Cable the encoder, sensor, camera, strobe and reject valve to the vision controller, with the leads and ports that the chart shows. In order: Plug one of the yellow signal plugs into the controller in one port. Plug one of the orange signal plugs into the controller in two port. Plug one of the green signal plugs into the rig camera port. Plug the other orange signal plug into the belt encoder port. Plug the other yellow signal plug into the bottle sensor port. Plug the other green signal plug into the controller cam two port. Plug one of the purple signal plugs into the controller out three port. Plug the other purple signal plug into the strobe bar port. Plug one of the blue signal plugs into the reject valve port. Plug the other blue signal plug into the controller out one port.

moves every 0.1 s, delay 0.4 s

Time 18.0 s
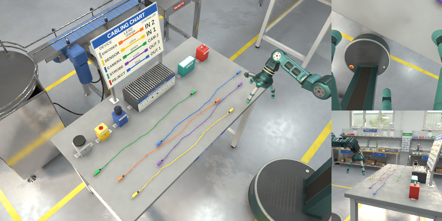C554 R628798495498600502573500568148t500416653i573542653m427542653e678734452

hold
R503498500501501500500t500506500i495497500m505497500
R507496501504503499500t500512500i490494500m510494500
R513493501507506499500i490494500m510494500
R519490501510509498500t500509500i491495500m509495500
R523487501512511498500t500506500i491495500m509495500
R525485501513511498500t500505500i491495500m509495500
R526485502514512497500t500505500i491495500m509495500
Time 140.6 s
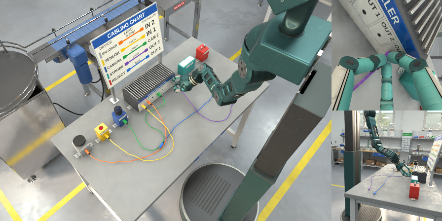C554 R514808523445564554539462584004t500491649i509505654m489506651e568741447

R497499503t500512493m519489488
R501498499t500500499m501500500
R505494495t500499500i501501500m499500500
R510488491500501500500t500498500i502501500m499501500
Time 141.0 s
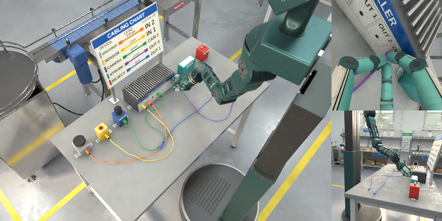C554 R514808524445564554539462584004t500491649i509505654m489506651e567740448

R521481490500505500500t500497501i503502500m497502500
R530476495500509500500t500489502i510506499m492505501
R536477501500513499500t500483503i515508499m488507501
R539479506499516499500t500482503i515508499m488507501
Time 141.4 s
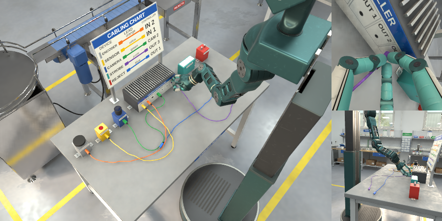C554 R514807523445563555539462584004t500491648i509505654m489506652e568741446

R541480509499518499500t500489501
R541480510499518500500t500496500i505503499
R541480509500518500500
R542479508500518499500t500500501
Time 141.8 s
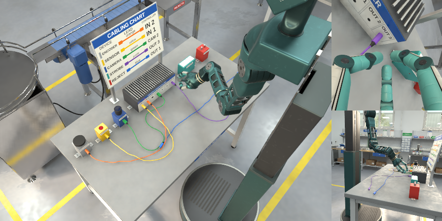C554 R527798521453564561549461578021t500481651i516509653m483510652e573745435

R542479509500518499500
R543480509500517500500
R543479510500517500500
R543478510501518500500
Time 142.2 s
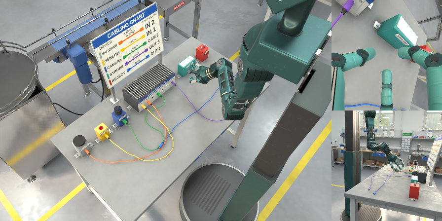C554 R545789525471565570568462563042t500470652i526515652m475515653e576746429

R542479509501517500500
R539481508501516499500
R533484508501514499500
R527487507501511500500
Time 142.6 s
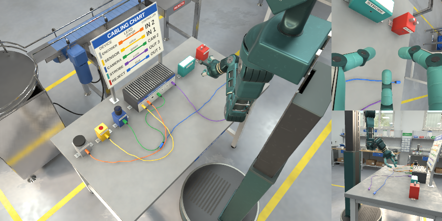C554 R563781528488566575580463546043t500470653i526515652m475515653e577746428

R520490505500508500500
R514493503500505500500
R507496501500503499500
hold
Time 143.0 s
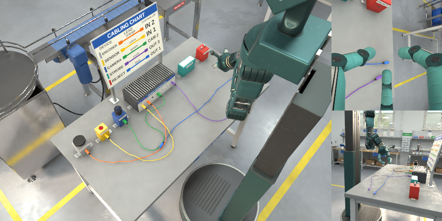C554 R583771532509565576590462522043t500470653i526515652m475515653e580746431

hold
hold
R500502500
R500507500e500506500
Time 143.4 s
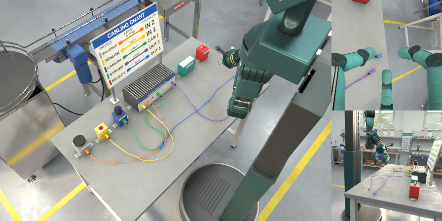C554 R590768534515565575591462514043t500470653i526515652m475515653e581745433

R500514500e500515500
R500520500e500520500
R500525500e500521499
R500525500e500521498
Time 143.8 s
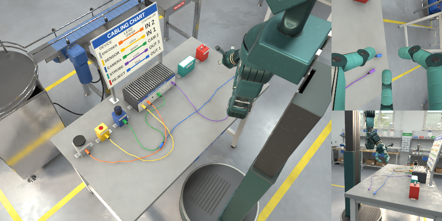C554 R590768534516564575591461514043t500470653i526515652m475515653e581745432

R500523500e500521499
R500520500e500521500
R500520500e500521500
R500521500e500521500
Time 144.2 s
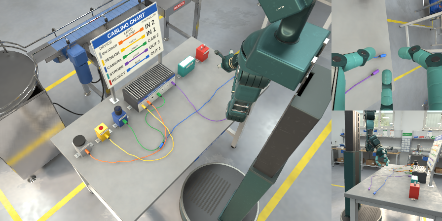C554 R590777534516565575591461514043t500470653i526515652m475515653e581753432

R500520500e500521500
R500519500e500521500
R500519500e500521501
R500516500e501521502
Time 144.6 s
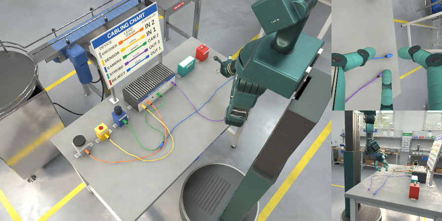C554 R590786534516564575591461514043t500470653i526515652m475515653e580762432

R500509500e501514502
hold
hold
hold
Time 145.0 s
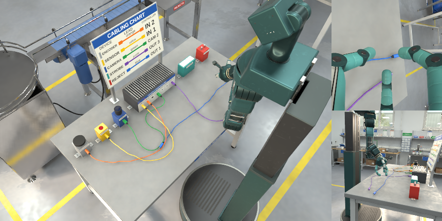C554 R590795534516564575591461514043t500470653i526515652m475515653e580772432

hold
R507501497500502500500
R516501494501505501500
R527502490501509501500
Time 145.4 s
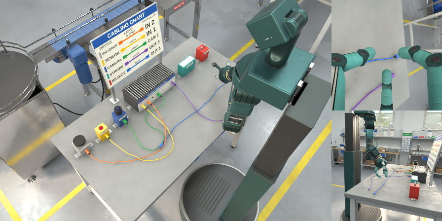C554 R590797534516564575591461514043t500470653i526515652m475515653e581775433

R535505487501512500500
R537511486502513499500
R535517488503513498500
R526522494503511498500
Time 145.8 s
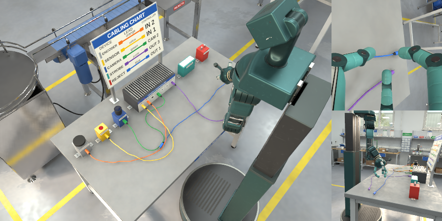C554 R592798533517564575592462512043t500470653i526515652m475515653e581775431

R515524500503509498500
R507521503502506499500
R503515503502504499500
R501507502
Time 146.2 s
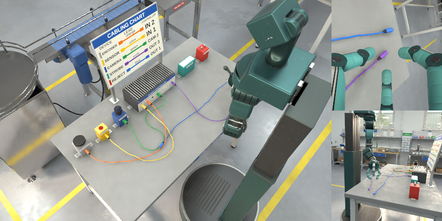C554 R609802527532562572592461492043t500470653i526515652m475515653e581776425

hold
R500500500
hold
R501501501t500504500i498499500m503498500
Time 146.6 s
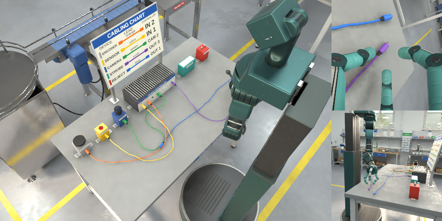C554 R614811527540559570590460482043t500470653i526515652m475515653e580777423

R504506507t500506500i496498500m505497500
R507512513t500506500
R508513515t500506500i496498500m505497500
R507512513t500506500i496498500m505497500
R505508509t500506500i496498500m505497500
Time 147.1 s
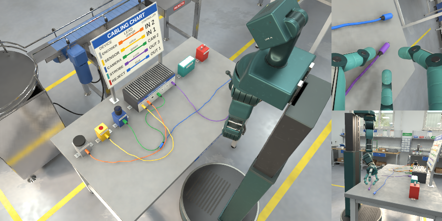C554 R614812527541558570590460481042t500471653i526515652m475514653e580777423

R503504505t500506499i496498500m505497499
Rt500506500i496498500m505497500
R500502500t500505500i496498500m504498500
Rt500504500i496498500m504498500
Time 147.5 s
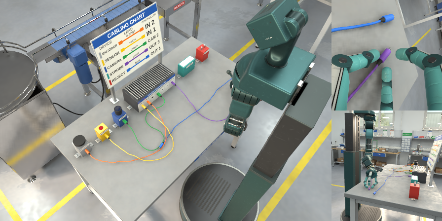C554 R617816533541558570590460481030t500478653i522513652m480512653e582776429

Rt500499500i496498500m499500500
R500502501i496498500
Ri496498500
R499503500i496498500
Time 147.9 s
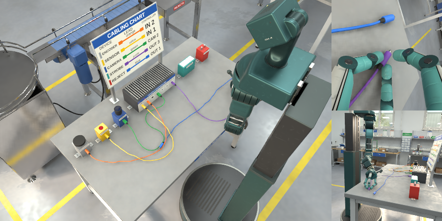C554 R618818534541558570590460481017t500486653i517510652m486508653e583775430

R499505500i496498500
Ri496497500
R500506500499500500500i496497500
R500507500i495497500
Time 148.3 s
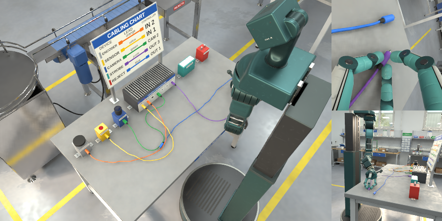C554 R618818535541558570590460481013t500485653i513508652m486508652e583775431

R499508500i495497500
Rt500506498i493496496m507496497
Rt500517491i481489484m520488487
Rt500526483i470483471m532482475
